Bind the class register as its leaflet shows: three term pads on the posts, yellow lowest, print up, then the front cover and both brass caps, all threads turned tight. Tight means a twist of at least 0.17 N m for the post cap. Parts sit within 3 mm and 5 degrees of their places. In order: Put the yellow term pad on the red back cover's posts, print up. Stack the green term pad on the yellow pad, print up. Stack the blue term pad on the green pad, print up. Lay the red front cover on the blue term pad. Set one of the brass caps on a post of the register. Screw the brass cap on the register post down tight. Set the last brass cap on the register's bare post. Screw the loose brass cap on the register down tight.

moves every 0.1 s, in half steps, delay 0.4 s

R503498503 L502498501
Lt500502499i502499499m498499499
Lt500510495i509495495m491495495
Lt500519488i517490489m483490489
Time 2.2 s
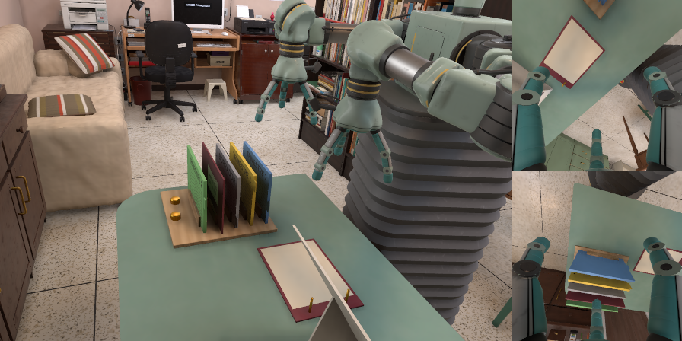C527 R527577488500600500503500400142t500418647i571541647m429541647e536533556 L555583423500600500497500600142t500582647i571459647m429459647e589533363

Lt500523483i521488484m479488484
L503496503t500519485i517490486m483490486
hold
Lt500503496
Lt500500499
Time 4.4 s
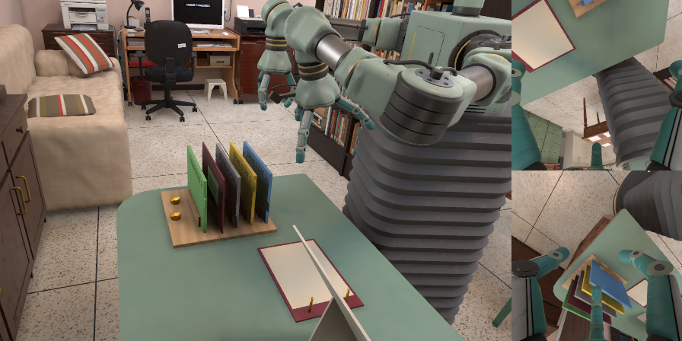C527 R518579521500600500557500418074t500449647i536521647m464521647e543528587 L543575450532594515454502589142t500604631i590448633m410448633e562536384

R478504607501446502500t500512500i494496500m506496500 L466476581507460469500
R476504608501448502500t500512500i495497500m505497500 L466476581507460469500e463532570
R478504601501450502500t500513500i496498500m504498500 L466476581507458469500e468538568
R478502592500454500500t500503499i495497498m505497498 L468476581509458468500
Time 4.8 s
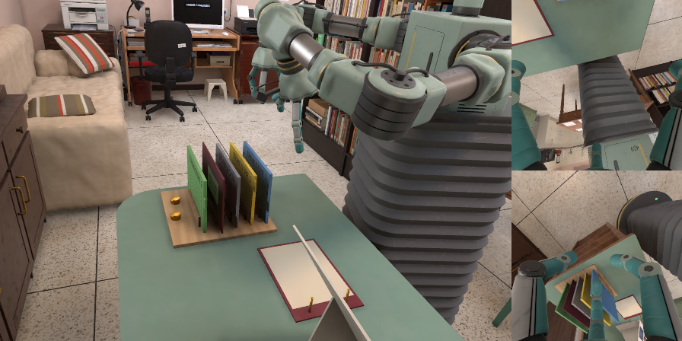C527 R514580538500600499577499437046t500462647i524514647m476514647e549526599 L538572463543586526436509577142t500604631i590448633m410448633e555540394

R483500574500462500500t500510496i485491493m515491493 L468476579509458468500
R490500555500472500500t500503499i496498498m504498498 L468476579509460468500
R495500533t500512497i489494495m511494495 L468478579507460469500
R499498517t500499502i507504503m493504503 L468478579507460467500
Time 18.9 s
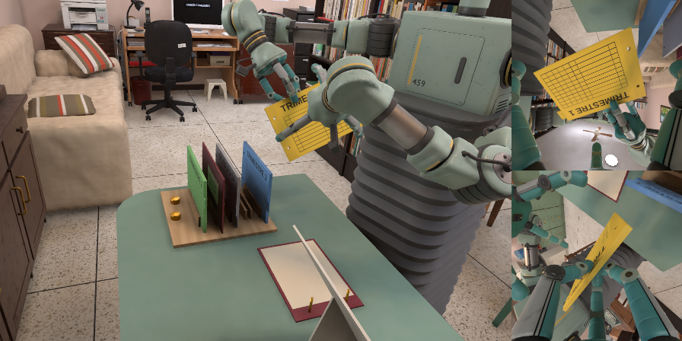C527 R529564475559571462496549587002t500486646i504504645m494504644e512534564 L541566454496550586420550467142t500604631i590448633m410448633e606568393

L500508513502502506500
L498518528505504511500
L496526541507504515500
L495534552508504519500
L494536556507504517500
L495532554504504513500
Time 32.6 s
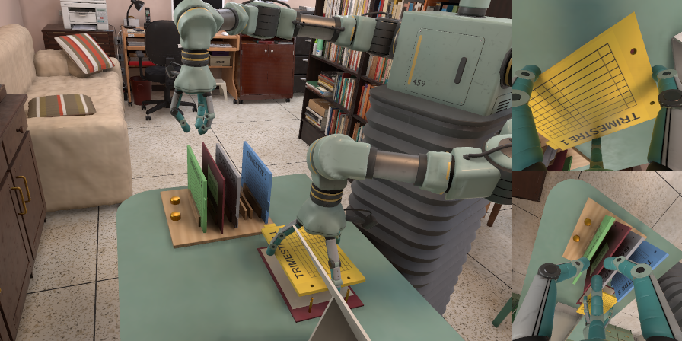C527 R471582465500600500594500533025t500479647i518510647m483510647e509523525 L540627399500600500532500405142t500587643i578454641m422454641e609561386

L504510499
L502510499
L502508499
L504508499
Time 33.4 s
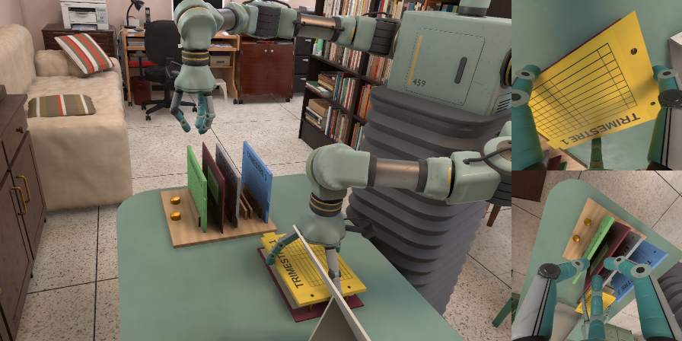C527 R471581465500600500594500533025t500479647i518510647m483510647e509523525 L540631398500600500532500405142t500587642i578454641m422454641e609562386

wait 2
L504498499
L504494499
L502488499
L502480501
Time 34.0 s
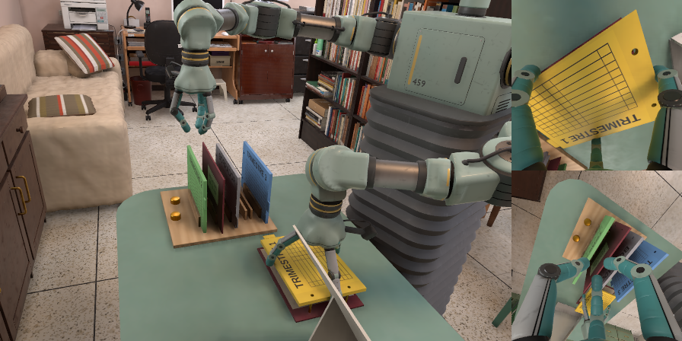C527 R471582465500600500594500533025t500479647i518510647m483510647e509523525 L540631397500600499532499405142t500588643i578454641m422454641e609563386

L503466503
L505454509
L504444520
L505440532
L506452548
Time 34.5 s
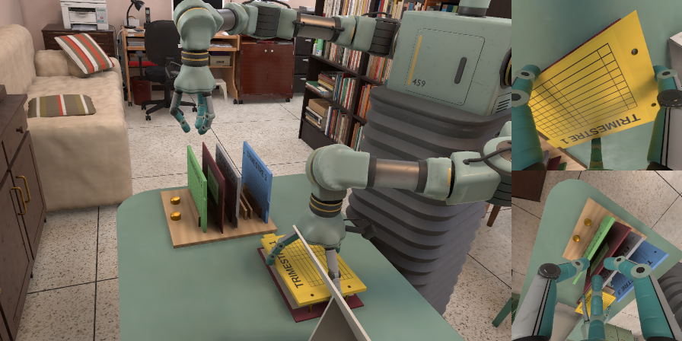C527 R471582465500600500594500533025t500479647i518510647m483510647e509523525 L540629397500600500532500405142t500587643i578454641m422454641e610562386

L505472559
L506500561502500499500
L504522555
L506532540e492536523
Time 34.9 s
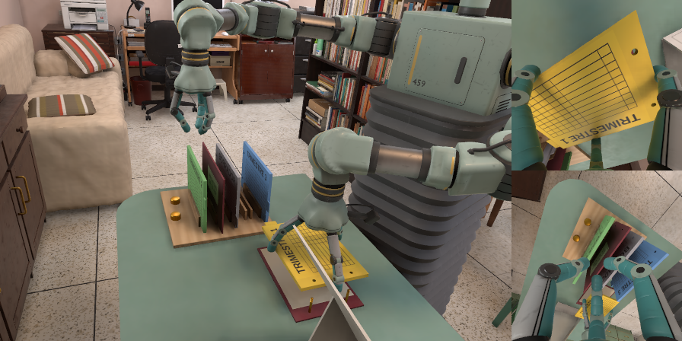C527 R471581465500600500594500533025t500479647i518510647m483510647e509523525 L540622401500600500532500405142t500587643i578454641m422454641e609557384

L504528526
L505518515
Lt500494502i484506506m515506506
hold
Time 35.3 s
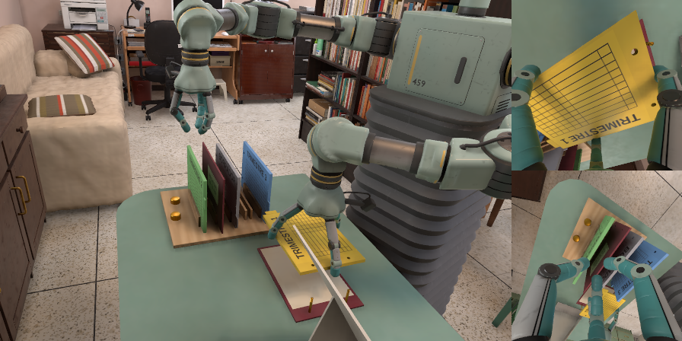C527 R471582465500600500594500533025t500479647i518510647m483510647e509523525 L541623410500600501532501405142t500587643i578454641m422454641e608560387

hold
hold
hold
hold
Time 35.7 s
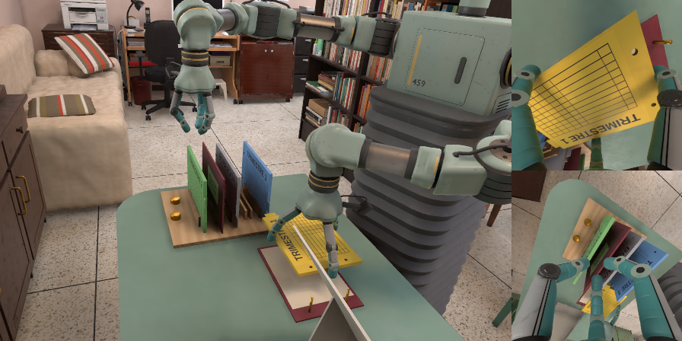C527 R471582465500600500594500533025t500479647i518510647m483510647e509523525 L541626412500600501532501405142t500587642i578454641m422454641e608563388

L502498493
L501498483501500502500
L502500466503500503500
L502500451505500503500
L502502443505500503500
L502502443505500503500
L502504451
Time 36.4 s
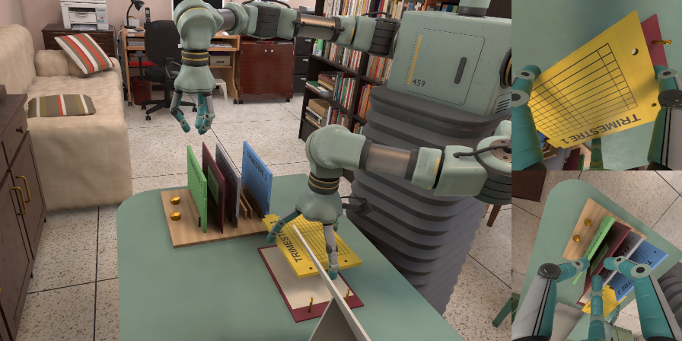C527 R471582465500600500594500533025t500479647i518510647m483510647e509523525 L540626410500600501532501405142t500587642i578454641m422454641e608563388

L501506462
L501508477
L502508487
L502508493
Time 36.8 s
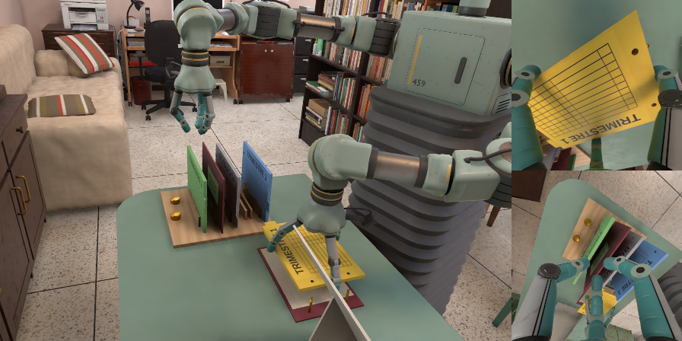C527 R471582465500600500594500533025t500479647i518510647m483510647e509523525 L540627401499600504532504405142t500588642i578454641m422454641e611562385

L503510497
L504510499
L504510501
L504508501
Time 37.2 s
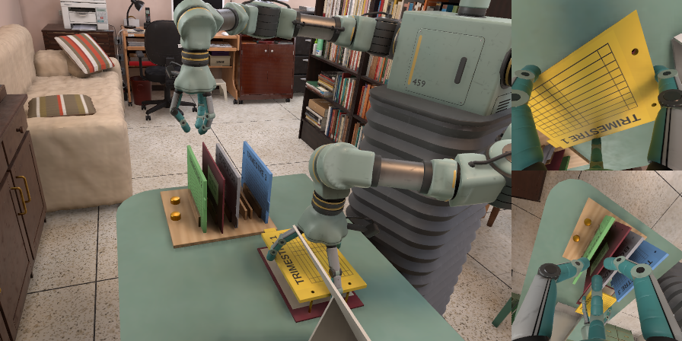C527 R471582465500600500594500533025t500479647i518510647m483510647e509523525 L540629398499600504532504405142t500588642i578454641m422454641e611563385

hold
hold
L502498501
hold
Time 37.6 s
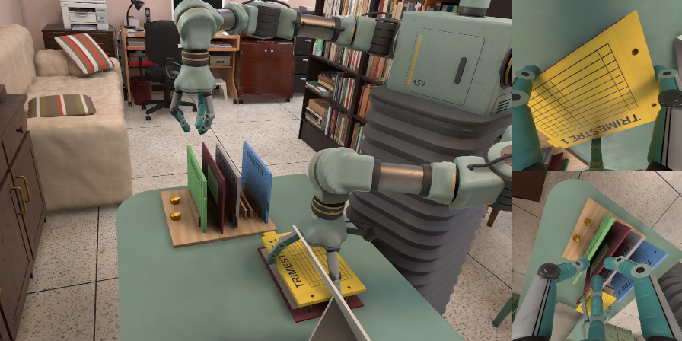C527 R471582465500600500594500533025t500479647i518510647m483510647e509523525 L540631398498600504532504405142t500588642i578454641m422454641e611564386

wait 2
L502500499
L504504499
L504514501
L504520501
L502526501
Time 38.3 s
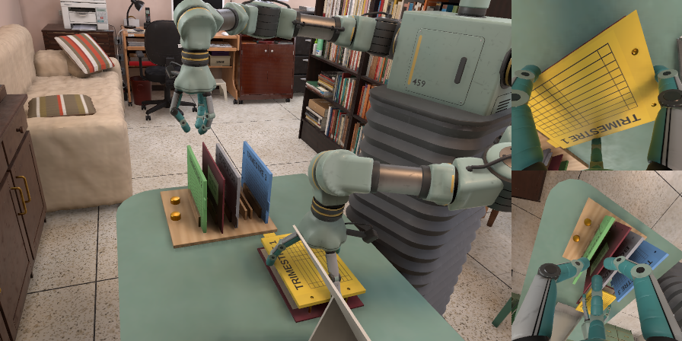C527 R471582465500600500594500533025t500479647i518510647m483510647e509523525 L540632398498600504532504405142t500588642i578454641m422454641e611565386

L502528499
L502524499
L502516501
L502508501
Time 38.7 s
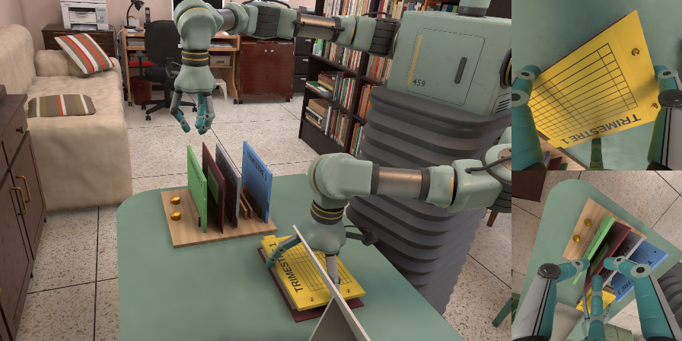C527 R471582465500600500594500533025t500479647i518510647m483510647e509523525 L540635398498600504532504405142t500588642i578454641m422454641e611566387

hold
L504504501
hold
hold
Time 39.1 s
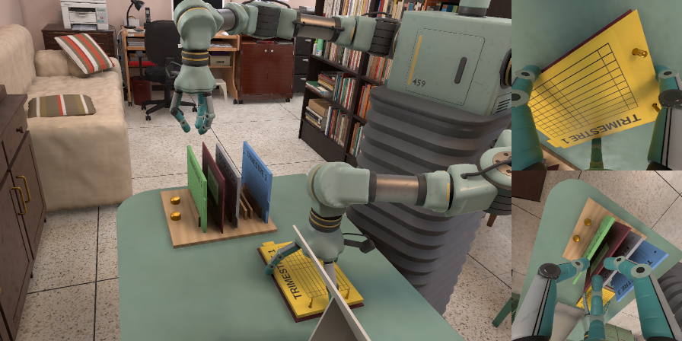C527 R471581465500600500594500533025t500479647i518510647m483510647e509523525 L540638398498600503532504405142t500588642i578454641m422455641e611568388

Lt500497502i492503504m507503504
Lt500501500i500500501m500500501
Lt500501499i501499499m499499499
Lt500502498i502499498m498498498
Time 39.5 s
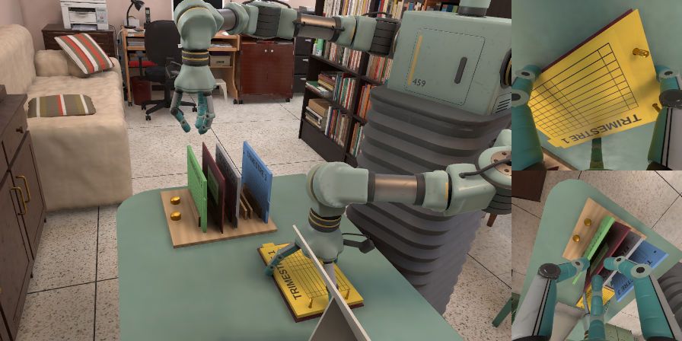C527 R471582465500600500594500533025t500479647i518510647m483510647e509523525 L540638398499600502532503405142t500589642i578455641m422455641e610568388

Lt500503497i503498496m497498496
Lt500510493i508495494m492495494
Lt500514490i509494494m491495494
Lt500514490i508496495m492496495
Lt500506496i504498497
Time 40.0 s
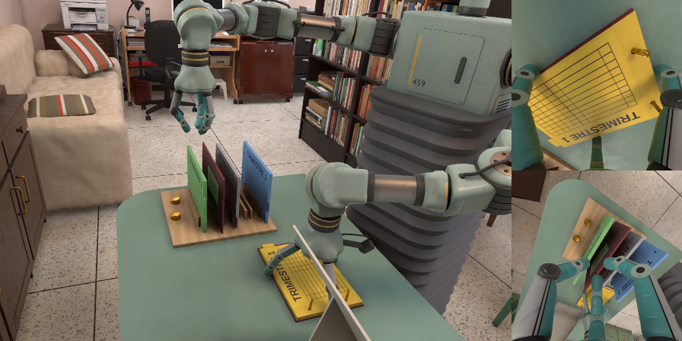C527 R471582465500600500594500533025t500479647i518510647m483510647e509523525 L540639398499600503532503405142t500591640i580454640m420454640e610568389

Lt500500501m498499498
Lt500498502i501499499
Lt500498501
hold
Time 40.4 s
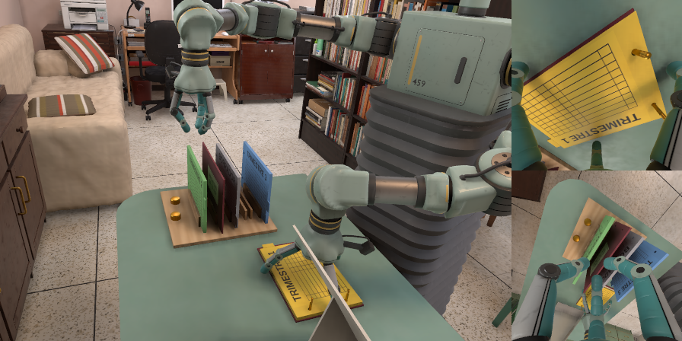C527 R471582465500600500594500533025t500479647i518510647m483510647e509523525 L540639398499600504532504405142t500606630i589449634m411449634e611568388

L502496501
L502488501
L502476501
L502458499
L504440501
L503426503501502502500
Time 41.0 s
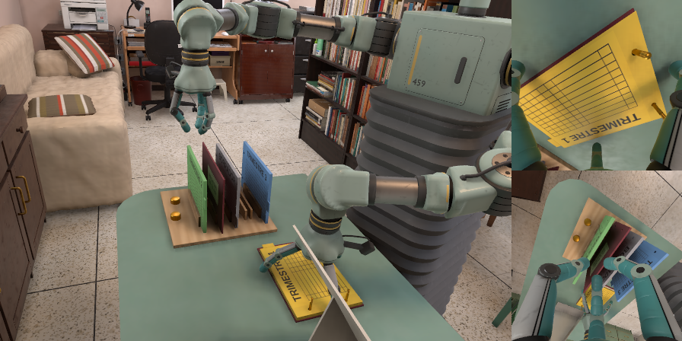C527 R471582465500600500594500533025t500479647i518510647m483510647e509523525 L540639398498600504532504405142t500604631i590448633m410448633e611568388

L504418507504508505500
L505416515509514510500
L506416525515522514500
L507418531520528517500
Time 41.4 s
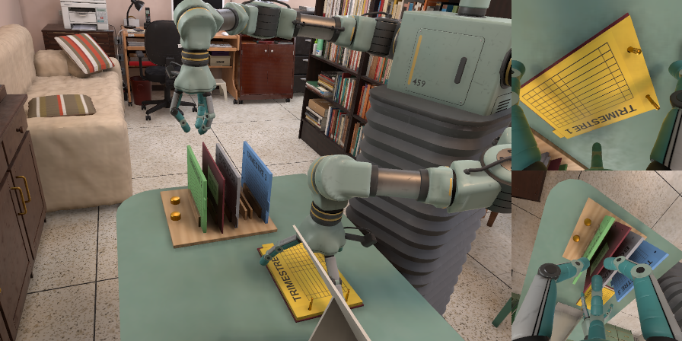C527 R471582465500600500594500533025t500479647i518510647m483510647e509523525 L540631398498600504532504405142t500604631i590448632m410448633e611564386

L505420538525534520500
L506422540527536521500
L506422542528536523500
L506422540528536523500
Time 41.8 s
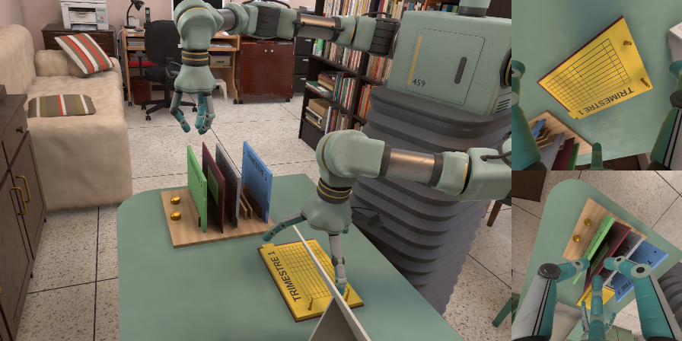C527 R471582465500600500594500533025t500479647i518510647m483510647e509523525 L540619401493599510522512403142t500604631i590448632m410448633e614559381

L506422542528536525500
L506424540528538525500
L505424543528538525500
L505424543528538523500
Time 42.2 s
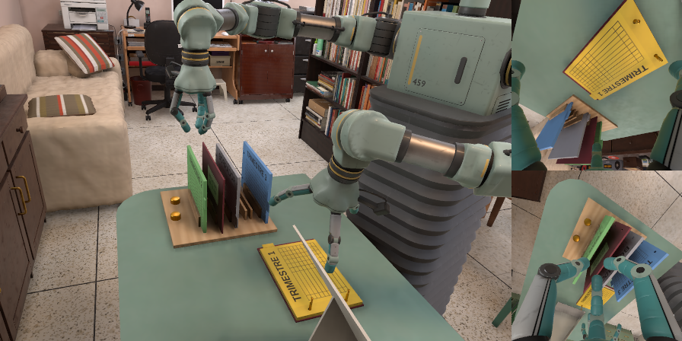C527 R471582465500600500594500533025t500479647i518510647m483510647e509523525 L540607408485595526501527404142t500604631i590448632m410448633e618557378

L505424543528536523500
L504424541528536523500
L504424541528536523500
L504424541530538522500
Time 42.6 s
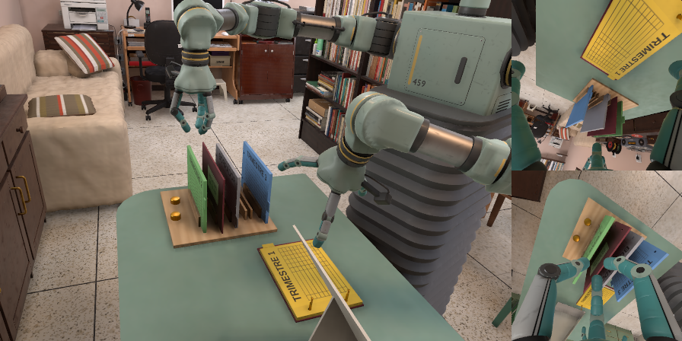C527 R471581465500600500594500533025t500479647i518510647m483510647e509523525 L540596415480588543478539411142t500604631i590448632m410448633e621557376

L505424543530538522500
L505424543528538523500e477500515
L505424543528536523500e474498516
L503424543528536523500
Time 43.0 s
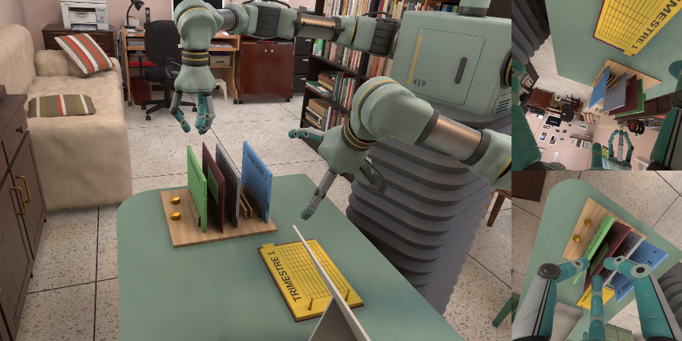C527 R471581465500600500594500533025t500479647i518510647m483510647e509523525 L541584421481578560457548423142t500604631i590448632m410448633e620556376

L503426543528536523500
L502428541528536523500
L503434539525532522500
L504444532522526516500
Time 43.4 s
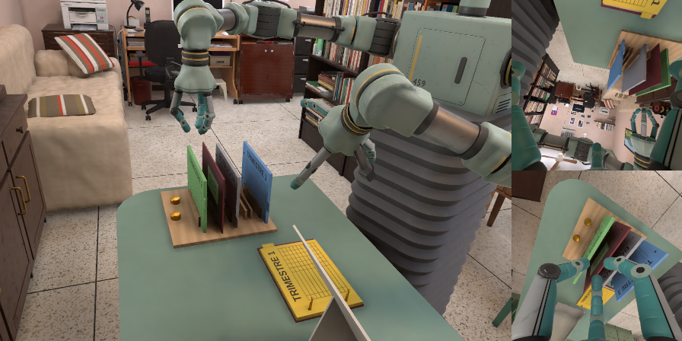C527 R471581465500600500594500533025t500479647i518510647m483510647e509523525 L541573428485566574437552441142t500604631i590448632m410448633e617555378

L505460524516520512500
L505474515
L504484507506506505500
hold
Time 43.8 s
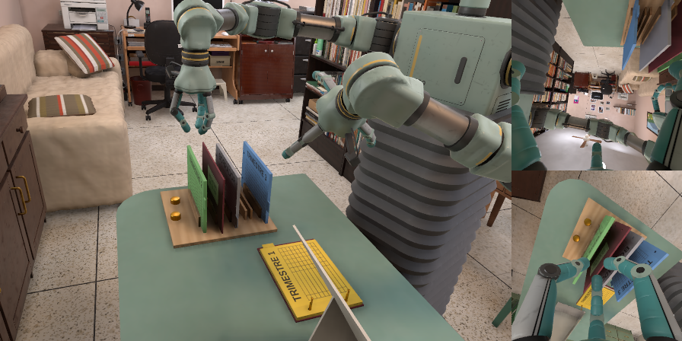C527 R471582465500600500594500533025t500479647i518510647m483510647e509523525 L541562434493554584423550461142t500604631i590448632m410448633e612553380

hold
hold
hold
hold
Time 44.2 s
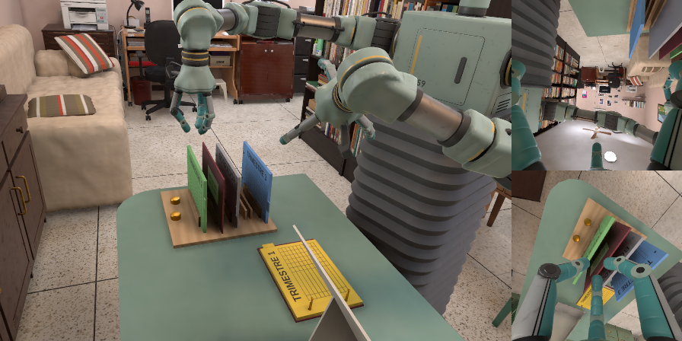C527 R471582465500600500594500533025t500479647i518510647m483510647e509523525 L541559436495550586420549467142t500604631i590448632m410448633e611553381

hold
L505500503
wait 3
R504504501
R504516501
R502536501
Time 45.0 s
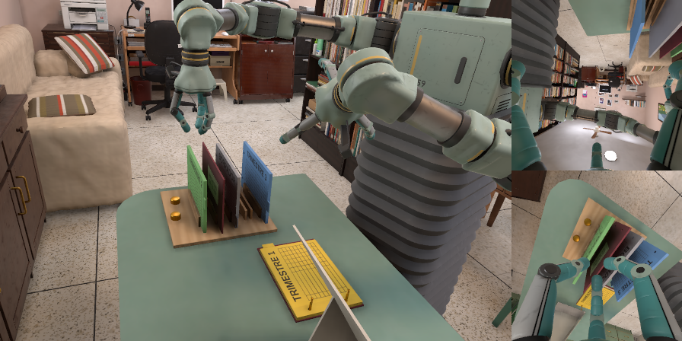C527 R471582465500600500594500533025t500479647i518510647m483510647e509523525 L541559436495550587419549467142t500604631i590448632m410448633e611553381

R502554501
R502570501 L502498501
R502578501
R502576501
R504568501
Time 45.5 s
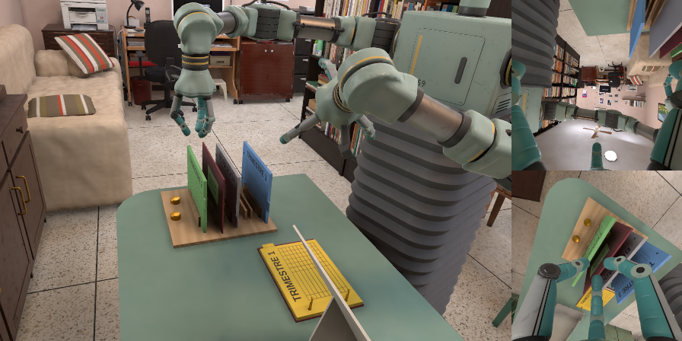C527 R471586465500600500594500533025t500479647i518510647m483510647e509526525 L542559436495550587419549467142t500604631i590448632m410448633e611553381

R504552501
R504538501
R504526501
R504514501
